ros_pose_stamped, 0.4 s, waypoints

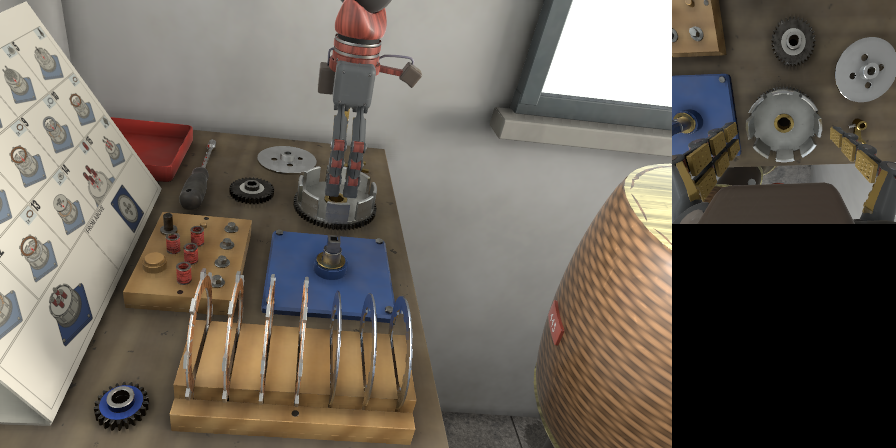R 531 -161 882, 0 0 -100, 23 -97 0, 132. Base. Camera 432 551 1256, 11 -83 -55, -97 -20 12
pose: {position: {x: 0.5305, y: -0.1608, z: 0.8824}, orientation: {x: -0.994, y: -0.114, z: -0.003, w: 0.002}}
gripper: {position: 0.1320}
base: {forward: 0.0000, left: 0.0000, turn_left: 0.000}

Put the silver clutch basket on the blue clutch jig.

pose: {position: {x: 0.5301, y: -0.1608, z: 0.8488}, orientation: {x: -0.994, y: -0.109, z: 0.002, w: 0.001}}
